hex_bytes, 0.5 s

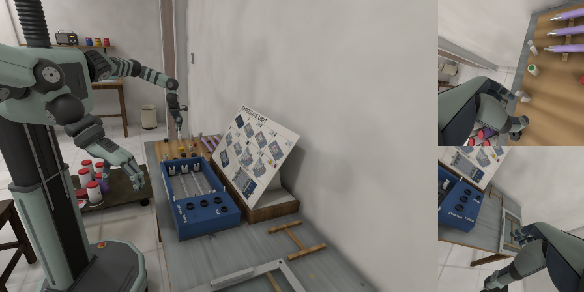R -224 317 466, 0 100 0, 99 0 -16, 81, tips 13 -8 104, 18 87 105, 3 87 105, -11 87 102. L -228 483 1281, -4 95 -30, -15 -30 -94, 23, tips 13 -14 104, 12 -64 105, 5 -36 62, -8 -34 55. Base. Camera 1376, 2 42 91, 100 -4 0

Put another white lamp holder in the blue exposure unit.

8008088037FE7F88000008008008008008008008008008008008008007AF6BF8A97C682C775B65800800800800800800800800800800800800800800800
